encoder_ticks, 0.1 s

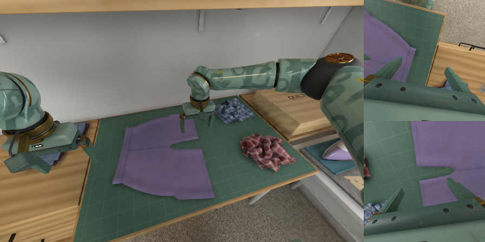R joints 108 33 -110 90 -109 89 -152, 541 -180 914, 0 0 -100, 0 100 0, 110. L joints 118 53 -103 121 132 -103 99, 423 219 996, 0 0 -100, 0 100 0, 110. Torso joints 283. Base. Head -14 43. Camera 169 -21 1323, 71 -18 -68, -25 -97 0
3282,2424,796,3069,813,3065,319,110,3386,2648,876,3430,3551,872,3180,110,283,0,0,2048,1886,2537

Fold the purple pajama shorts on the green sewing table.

3283,2424,796,3070,813,3065,321,110,3386,2650,876,3431,3551,872,3180,110,283,11,-31,2058,1884,2537
